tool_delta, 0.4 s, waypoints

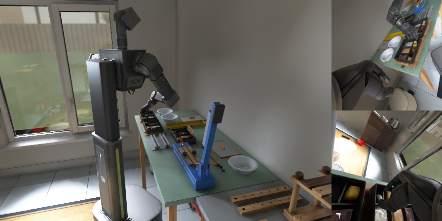R -178 594 1618, 0 100 0, -96 0 27, 13, tips 13 21 104, 13 57 105, 5 37 62, -9 34 55, -18 33 50. L -326 464 1902, 0 100 0, -97 0 26, 5, tips 12 -26 104, 13 -52 106, 5 -36 63, -9 -34 55, -18 -33 50. Base. Camera 652, -1 32 95, 100 2 0

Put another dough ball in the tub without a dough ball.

R478534468500500500500t500501500i500499500m500500500r500500500l501500499 L500500500500500500501t500500500m500500500r500499500l500500500 B500500500
